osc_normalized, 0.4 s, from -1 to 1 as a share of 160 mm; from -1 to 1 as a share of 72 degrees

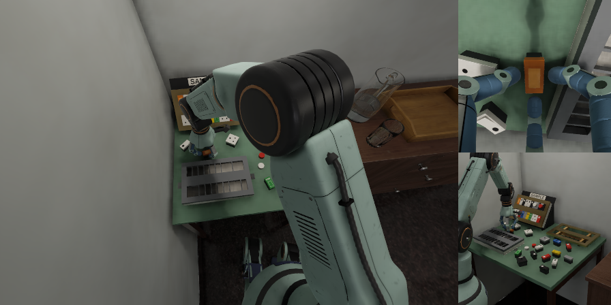R 392 361 40, -1 0 -100, -100 8 1, 36, tips 0 -26 146, 23 13 146, -22 13 146. Base. Camera 42 219 666, 49 7 -87, 13 -99 0

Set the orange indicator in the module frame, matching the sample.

[0.000, 0.000, -0.032, 0.000, 0.000, 0.000, 0.57, 0.000, 0.034, 0.003, -0.027, -0.014, -0.001, 0.027, -0.014, -0.001, 0.000, 0.000, 0.000]
